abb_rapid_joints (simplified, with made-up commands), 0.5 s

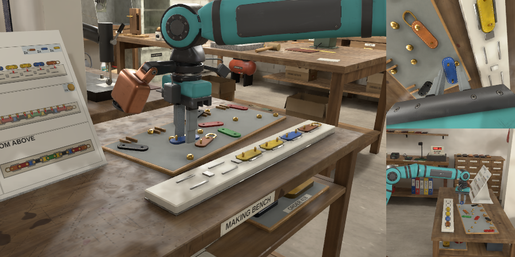R joints 0 17 80 0 82 -62, 836 5 60, 0 0 -100, -88 47 0, 27. Camera 512 704 333, 38 -87 -32, -91 -41 2
MoveAbsJ [-0.4,17.4,79.9,0.0,82.3,-61.6], v10, fine, tool0;
g_MoveTo 27.1;

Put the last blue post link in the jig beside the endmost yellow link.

MoveAbsJ [-3.8,8.1,92.9,0.2,78.8,-66.8], v200, fine, tool0;
g_MoveTo 22.3;
